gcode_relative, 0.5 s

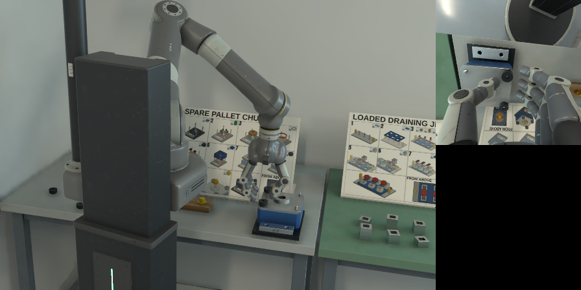R 346 -187 867, -1 3 -100, -27 96 3, 34, tips 0 -29 176, 30 27 178, 0 28 178, -30 27 178. Base. Camera -1125 -732 1575, 85 41 -34, 44 -90 3

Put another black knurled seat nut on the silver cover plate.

G91 G1 X13.6 Y79.7 Z17.1 A0.0 B-1.8 C42.3 S34.2
